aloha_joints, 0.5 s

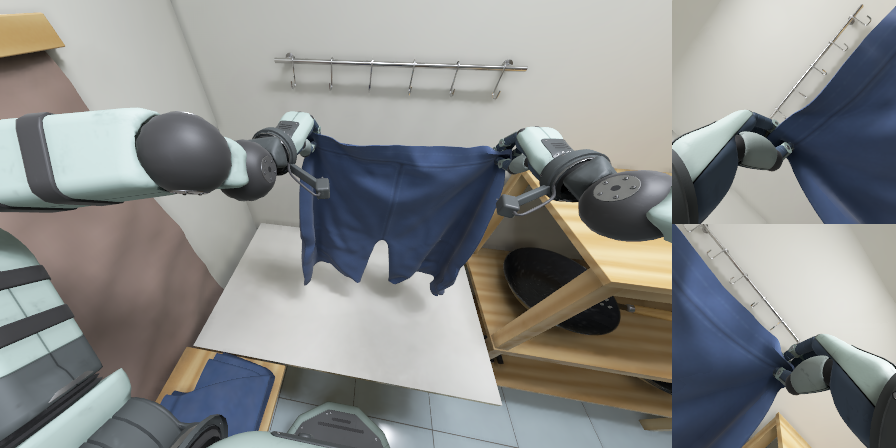R joints 150 61 66 125 55 28 -36, 534 -225 578, 68 6 -73, 73 7 68, 0, tips 14 42 101, 19 52 106, 2 51 106, -10 43 103. L joints 146 39 74 124 66 32 -13, 532 118 581, 68 -7 -73, -73 8 -68, 0, tips 14 -44 99, 20 -51 105, 5 -48 105, -10 -43 102. Torso joints 796. Base. Head 9 46. Camera 134 12 790, 69 10 -72, 15 -99 0
[2.545, 0.684, 1.285, 2.159, 1.148, 0.561, -0.226, 0.00, 0.014, -0.044, 0.099, 0.020, -0.051, 0.105, 0.005, -0.048, 0.105, -0.010, -0.043, 0.102, 2.626, 1.061, 1.152, 2.187, 0.952, 0.487, -0.623, 0.00, 0.014, 0.042, 0.101, 0.019, 0.052, 0.106, 0.002, 0.051, 0.106, -0.010, 0.043, 0.103, 0.796, 0.000, 0.000, 0.000, 0.151, 0.799]

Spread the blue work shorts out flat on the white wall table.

[2.545, 0.684, 1.285, 2.160, 1.150, 0.561, -0.225, 0.00, 0.018, -0.068, 0.082, 0.016, -0.025, 0.092, 0.004, -0.036, 0.098, -0.010, -0.043, 0.102, 2.627, 1.062, 1.152, 2.187, 0.953, 0.486, -0.623, 0.00, 0.019, 0.071, 0.080, 0.017, 0.025, 0.092, 0.004, 0.036, 0.098, -0.010, 0.043, 0.103, 0.796, 0.000, 0.000, 0.000, 0.150, 0.800]
